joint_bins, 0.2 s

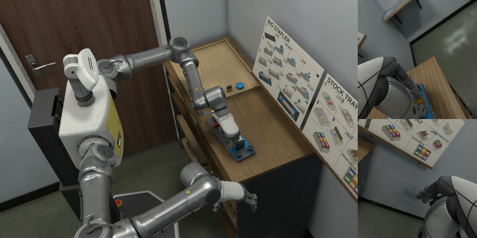R joints 50 104 -42 111 -91 58 -150, 532 -422 253, 0 0 -100, 100 -1 0, 104, tips 9 -10 133, 25 112 135, 7 113 135, -11 113 131. L joints 70 45 -78 116 61 -48 25, 583 -9 62, 1 0 -100, -40 92 0, 4, tips 16 -37 134, 17 -64 135, 7 -49 68, -11 -46 60. Torso joints 713. Base. Camera 442 -1109 1428, -3 69 -72, 99 -9 -13

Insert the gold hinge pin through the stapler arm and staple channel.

128 128 128 128 128 128 128 255 128 128 128 128 128 128 128 128 128 128 128 128 129 128 128 126 130 129 126 0 128 128 128 128 128 128 128 128 128 128 128 128 128 128 128 128
